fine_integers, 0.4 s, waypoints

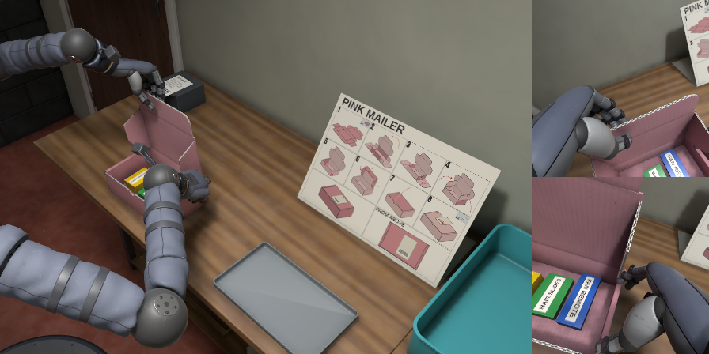R 533 -132 862, -2 40 -92, 100 -1 -3, 86, tips 18 -5 124, 25 95 125, 6 96 125, -10 40 64, -21 39 58. L 591 19 1041, 9 -34 -94, -100 -6 -7, 9, tips 15 -35 125, 21 -59 126, 4 -58 125, -12 -59 122, -28 -61 109. Base. Camera 41 -922 1750, 52 53 -67, 71 -71 0
53322,-13234,86236,-20021,-19666,-3913,8567,1752,-518,12394,2547,9511,12529,622,9586,12535,-968,3997,6439,-2122,3885,5842,59124,1888,104095,21178,-20122,4418,883,1518,-3488,12468,2088,-5904,12552,444,-5838,12539,-1230,-5928,12179,-2798,-6115,10950,0,0,0

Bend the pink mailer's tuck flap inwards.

53072,-13098,84311,-20179,-19631,-3761,8184,1536,-80,12429,2352,9535,12529,620,9607,12535,-975,3995,6429,-2095,3883,5855,59364,1949,103886,21202,-20189,4558,23,1523,-4271,12474,2089,-5015,12564,445,-5043,12549,-1232,-5127,12186,-2706,-5341,10952,-11,1,2
